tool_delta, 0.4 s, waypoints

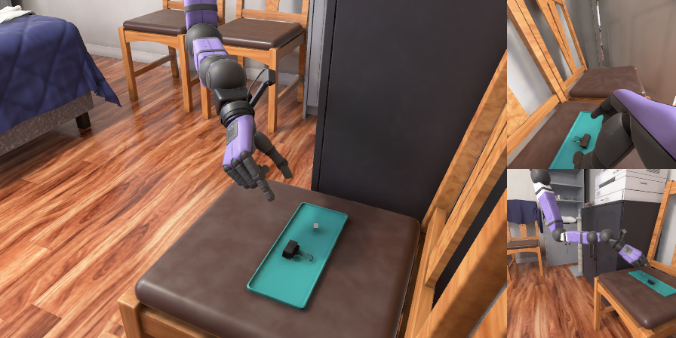R 41 404 605, 66 68 -32, -44 0 -90, 37, tips 15 9 122, 15 86 123, 6 36 85, -9 31 78, -18 32 70. Base. Camera 1002, 0 53 85, 100 0 0

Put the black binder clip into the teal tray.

R506489482500500500499t500500500i500499500m500501501r500500499l500500501
